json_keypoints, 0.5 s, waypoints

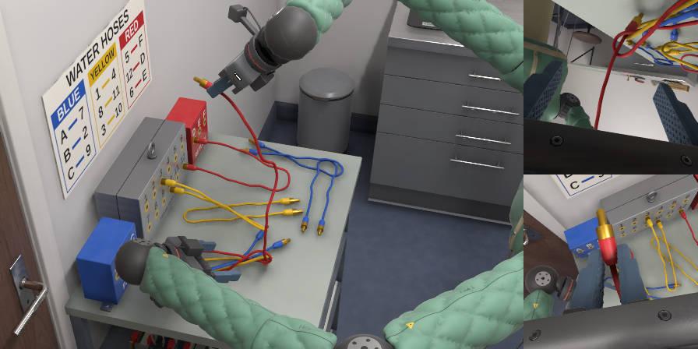R 809 194 513, 68 -19 -71, -26 -96 1, 14. L 792 273 136, -62 -62 -48, 71 -71 0, 90. Base. Camera 501 1300 1238, 15 -76 -63, -98 -20 1
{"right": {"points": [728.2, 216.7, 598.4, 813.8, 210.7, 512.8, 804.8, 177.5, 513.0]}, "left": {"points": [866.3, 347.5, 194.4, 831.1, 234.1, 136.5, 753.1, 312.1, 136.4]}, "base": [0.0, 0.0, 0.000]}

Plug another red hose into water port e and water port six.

{"right": {"points": [728.5, 217.4, 598.6, 812.2, 204.3, 513.0, 806.9, 185.0, 513.1]}, "left": {"points": [871.4, 299.3, 194.3, 818.3, 206.8, 123.6, 766.9, 279.5, 123.2]}, "base": [0.0, 0.0, -0.001]}
